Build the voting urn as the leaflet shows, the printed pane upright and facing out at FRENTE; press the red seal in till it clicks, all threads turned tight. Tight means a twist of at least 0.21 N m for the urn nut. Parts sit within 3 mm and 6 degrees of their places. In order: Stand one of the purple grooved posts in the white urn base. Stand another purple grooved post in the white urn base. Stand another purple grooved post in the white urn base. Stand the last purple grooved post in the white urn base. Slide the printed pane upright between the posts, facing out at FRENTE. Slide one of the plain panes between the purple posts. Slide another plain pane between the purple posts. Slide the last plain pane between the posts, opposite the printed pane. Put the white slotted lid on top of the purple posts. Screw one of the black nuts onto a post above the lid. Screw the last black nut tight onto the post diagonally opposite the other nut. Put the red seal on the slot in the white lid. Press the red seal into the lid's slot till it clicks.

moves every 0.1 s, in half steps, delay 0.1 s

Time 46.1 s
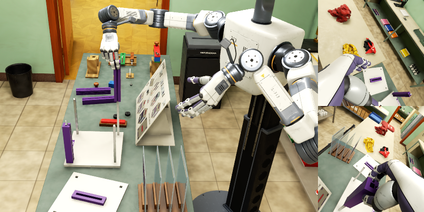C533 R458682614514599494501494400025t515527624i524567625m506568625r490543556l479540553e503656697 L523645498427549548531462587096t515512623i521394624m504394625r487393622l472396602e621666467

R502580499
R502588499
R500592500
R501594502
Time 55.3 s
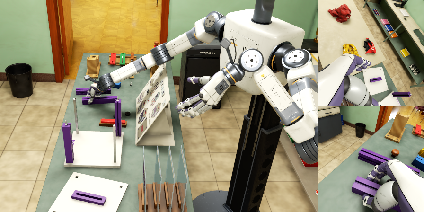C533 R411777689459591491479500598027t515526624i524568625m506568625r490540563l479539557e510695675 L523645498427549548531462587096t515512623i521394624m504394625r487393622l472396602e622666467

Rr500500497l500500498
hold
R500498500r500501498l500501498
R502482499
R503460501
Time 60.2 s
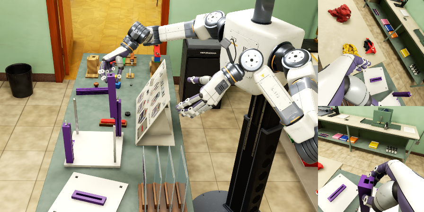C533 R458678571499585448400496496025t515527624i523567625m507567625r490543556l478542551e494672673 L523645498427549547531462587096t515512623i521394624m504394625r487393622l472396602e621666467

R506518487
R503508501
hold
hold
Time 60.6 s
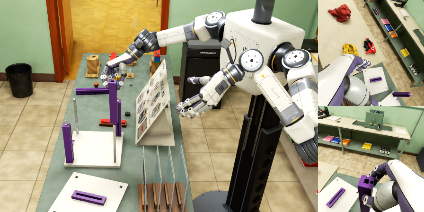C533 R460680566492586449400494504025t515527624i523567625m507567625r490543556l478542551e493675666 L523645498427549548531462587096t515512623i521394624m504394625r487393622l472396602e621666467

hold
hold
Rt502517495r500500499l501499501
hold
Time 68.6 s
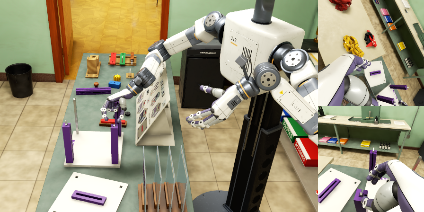C533 R457720570486581444401492513038t515521624i524574626m506573625r490540566l479539560e507691675 L534649488429538559536448577096t515512623i521394624m504394625r487393622l472396602e644667468

R440486598500558507500e508500516 L578528436518506502500e575538541
R438492602497560507500e509502511 L580542444501500502500e559560549
R439496603496560505500e508502509 L583556454486496497500e549572556
R445502604497558502500e507502510 L583566466475492495500
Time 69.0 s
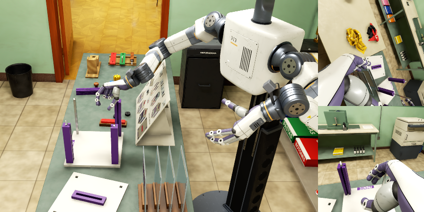C533 R445716588462580453413487548040t515519624i524574625m506574625r490540566l479539560e508690679 L549654476430529566540440569096t515512623i521394624m504394625r487393622l472396602e661673476

R447506608496556501500e507500510 L580570473469490494500
R452516609496552498500e507498514 L573570480469490494500
R456522611497548495500e508494519 L565566483472492494500
R466530612496542491500 L550552488478494496500
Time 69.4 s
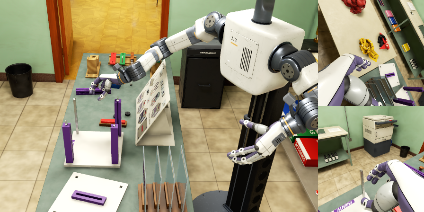C533 R434717609447578468437488577040t515519624i524574625m506574625r490540566l479539560e509690681 L565667469428541555534452581096t515512623i521394624m504394625r487393622l472396602e669688489

R472534613495538489500 L537538490483496497500
R477538614496532486500 L521522496
R483544612496526486500e515480540
R488548612497522485500e516476542 L500502500
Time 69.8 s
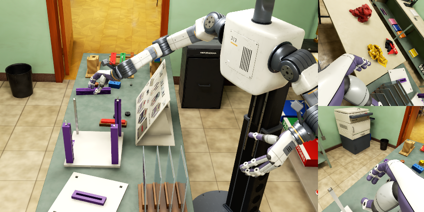C533 R429723629445581478456494589040t515519624i524574625m506574625r490540566l479539560e512688687 L572675467427549548531461587096t515512623i521394624m504394625r487393622l472396602e673695499

R492550611498520482500e515474540
R497550610499518481500
R500550611499514481500
R501550610501512483500
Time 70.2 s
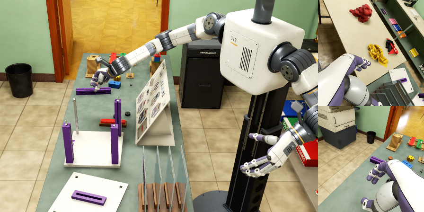C533 R427734653453587485471501596040t515519624i524574625m506574625r490540566l479539560e515684695 L573676467427549548531461587096t515512623i521394624m504394625r487393622l472396602e673695499

R503552609502510482500
R506554609504510481500
R507554611504508481500
R507554608504506481500e506484516
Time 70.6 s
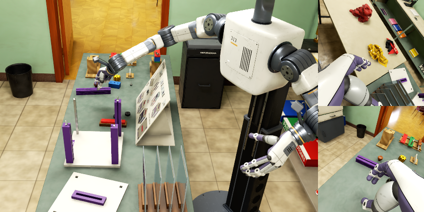C533 R428744675463592489478503597040t515519624i524574625m506574625r490540566l479539560e518680700 L573676467427549548531461587096t515512623i521394624m504394625r487393622l472396602e673695499

R508552610504506481500
R510552609505506482500
R510552609506506484500
R508552603506504484500
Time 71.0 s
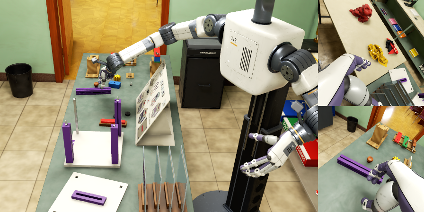C533 R429754696474596493482503598040t515519624i524574625m506574625r490540566l479539560e519678703 L573676467427549548531461587096t515512623i521394624m504394625r487393622l472396602e672695499

R509548593506504484500
R508538577506504487500
R506526556504502492500
R503514529502500496500
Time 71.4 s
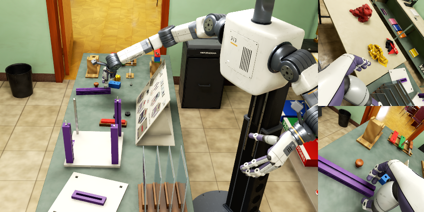C533 R431764715485599497485501599040t515519624i524574625m506574625r490540566l479539560e518681700 L572676467427549548531461587096t515512623i521394624m504394625r487393622l472396602e672695499

hold
hold
hold
R500512500
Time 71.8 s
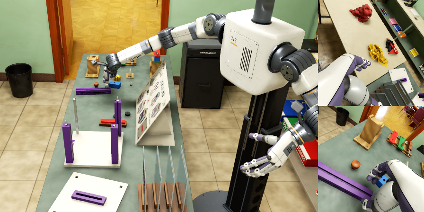C533 R432766718486599497485500599040t515519624i524574625m506574625r490540566l479539560e518682699 L573676467427549548531461587096t515512623i521394624m504394625r487393622l472396602e672695499

R500526500
R500540500
R500544500
R499540498
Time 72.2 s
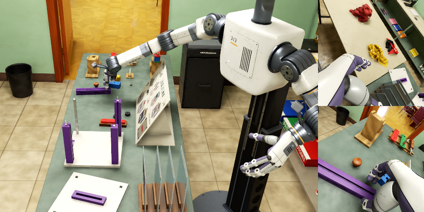C533 R432770719486599497485500599040t515519624i524574625m506574625r490540566l479539560e517685696 L573676467427549548531461587096t515512623i521394624m504394625r487393622l472396602e672695499

R500530500
R500518500
hold
hold
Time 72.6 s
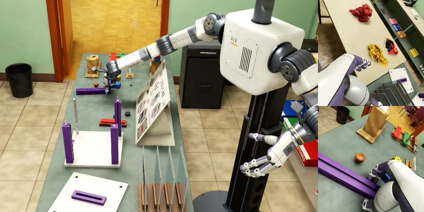C533 R432776718486599497485501599040t515519624i524574625m506574625r490540566l479539560e516688691 L572676467427549548531461587096t515512623i521394624m504394625r487393622l472396602e672695499

hold
R500500500t500505500i500495500m500495500
hold
Rm500495500
Rt500503501i500495500m500495500
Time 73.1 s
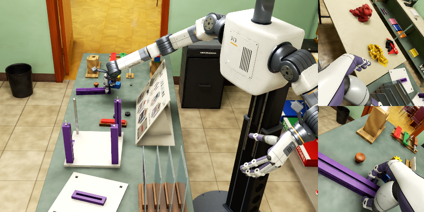C533 R432776719486599498485500599033t515523624i524571625m506571625r490540566l479539560e515688691 L573676467427549548531461587096t515512623i521394624m504394625r487393622l472396602e672695499

Rt500503501i500495500m500495500
Rt500503500i500495500m500494500
Ri500499500m500499499
Rt501507498i500498499m500498498r500500498l500500498
Rt501509498r500500497
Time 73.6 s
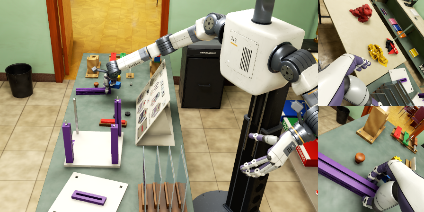C533 R432776718486599498485500599027t515524625i524566626m506566626r490540566l479539560e515688691 L573676467427549548531461587096t515512623i521394624m504394625r487393622l472396602e672695499

Rt501509498i499496499m500496499l501500497
Rm500495499r500500497l501500497
Rr500500497
Rr500500497l500500498
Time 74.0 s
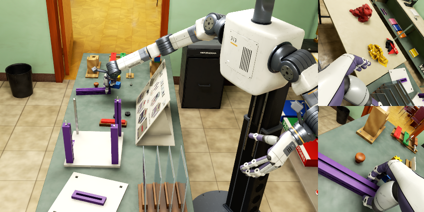C533 R432776718486599498485500599026t515525624i523567625m506566625r490540563l479539556e515689691 L573676467427549548531461587096t515512623i521394624m504394625r487393622l472396602e672695499

R500496500i500496499r500500497l500500498
R498480501502500499500
R496460501501500497500r500501498l500501498
R494436499499500496500
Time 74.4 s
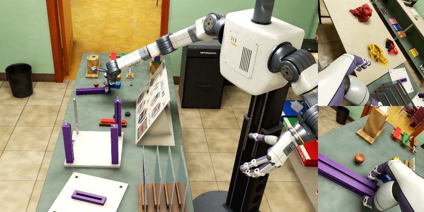C533 R432775718486599498485500599026t515525624i524566625m507566625r490540560l479539554e516688692 L572676467427549548531461587096t515512623i521394624m504394625r487393622l472396602e672695499

R494420499501500494500e501456538
R489414498501500494500r499501499l500501499e492452532
R486414497502500492500
R482414498501500490500
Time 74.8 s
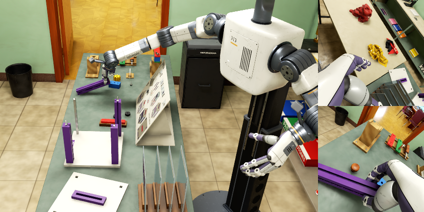C533 R430759718490600499485500599026t515525624i524566625m507566625r490541558l479541553e516680698 L573676467427549548531461587096t515512623i521394624m504394625r487393622l472396602e672695499

R479412497501500490500
R479410497500500493500
R481404496500500493500
R486402497500500493500
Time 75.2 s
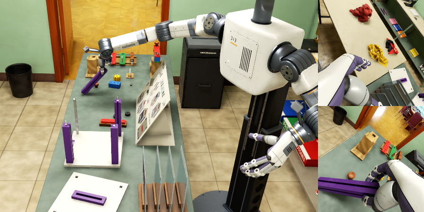C533 R426742718496600499485500599026t515525624i524567625m507566625r490541558l478541552e513673700 L572676467427549548531461587096t515512623i521394624m504394625r487393622l472396602e672695499

R489406498501500494500
R493422500
R494442499
R497470499499500498500
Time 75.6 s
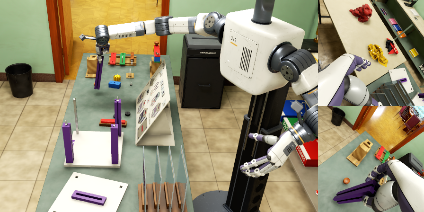C533 R424726718499600500485500599026t515525624i524567625m507566625r490541558l478541552e511667701 L572676467427549548531461587096t515512623i521394624m504394625r487393622l472396602e672695499

hold
R500498500
hold
hold
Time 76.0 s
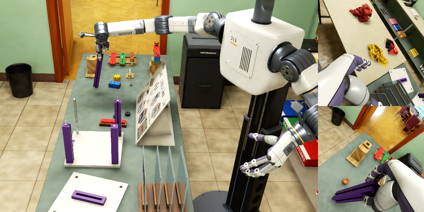C533 R424723717500600500485500599026t515525624i524567625m507566625r490541558l478541552e511666702 L572676467427549548531461587096t515512623i521394624m504394625r487393622l472396602e672695499

R496490486500494500500t501513497i499493498m500495498r500501499
R489480466500486500500t501518495i499491497m499493497
R482466440502474499500l500501499
R479456422501464497500t501518495i499491498r500501499
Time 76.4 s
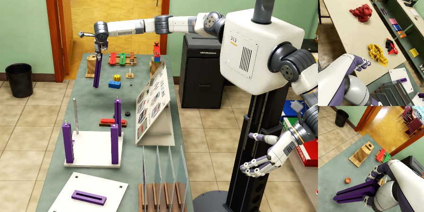C533 R423721713500600500479500598025t515526624i524566625m506565625r490542557l478541552e511665702 L572676467427549548531461587096t515512623i521394624m504394625r487393622l472396602e672695499

R478446409501458497500t502518495m500493498
R477438400500454500500
R480436398500452500500e489486495
R483434399500452500500e488486493
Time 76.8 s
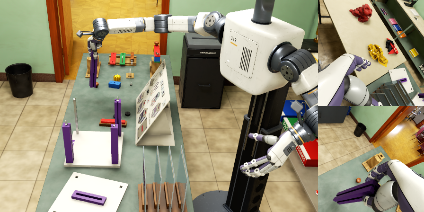C533 R419712698501600501456500590025t515526624i524566625m506566625r490543557l478542551e510664701 L572676467427549548531461587096t515512623i521394624m504394625r487393622l472396602e672695499

R484434400500452500500
R486434399499454498500
R488434400499454498500
R488434400500454500500
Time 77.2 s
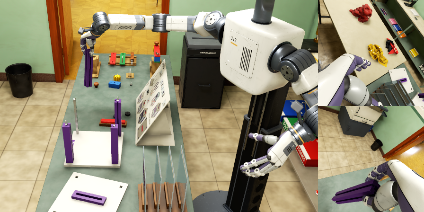C533 R416698677501600502428500569025t515526624i524567625m506566625r490543557l478542551e507662699 L572676467427549548531461587096t515512623i521394624m504394625r487393622l472396602e672695499

R490436398502452499500
R490438396502452499500
R491440393503454498500
R492444390505454497500
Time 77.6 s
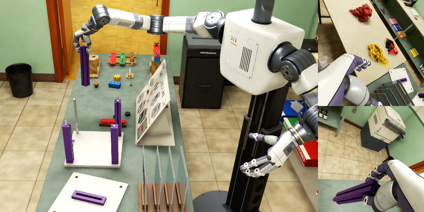C533 R414686657501600503410500543025t515526624i524567626m506566625r490543557l478542551e502663692 L572676467427549548531461587096t515512623i521394624m504394625r487393622l472396602e673695499

R489450387508456497500
R488458385511456498500
R487468384513458498500
R486476382514460500500
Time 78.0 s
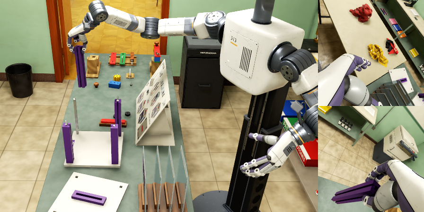C533 R412677635501599510401500514025t515526624i524567625m506566625r490543557l478542551e494663679 L572676467427549548531461587096t515512623i521394624m504394625r487393622l472396602e673695499

R485488387513464506500e472492430
R487500398514468510500e481496443
R491514432511480509500e491504465
R496524462506490506500
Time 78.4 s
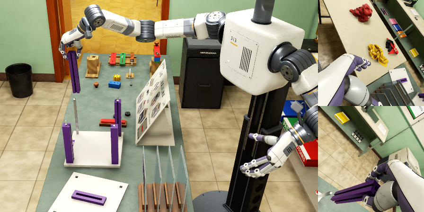C533 R409675615494598519400496491025t515526624i524567625m506566625r490543557l478542551e488661665 L572676467427549548531461587096t515512623i521394624m504394625r487393622l472396602e673695499

R498520489
R501510497498498501500
hold
hold
